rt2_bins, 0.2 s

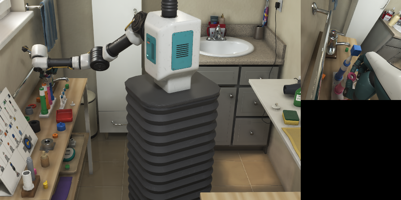R 374 -693 179, 16 -20 -97, -76 -65 0, 9, tips 18 29 106, 18 63 108, 6 44 66, -10 42 59, -22 41 53. Base. Camera 745 1368 1040, -39 -81 -44, -90 44 0

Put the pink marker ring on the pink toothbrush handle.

0 128 128 122 128 128 128 239 128 128 128 128 128 128 128 128 128 128 128 128 128 128 128 128 128 128
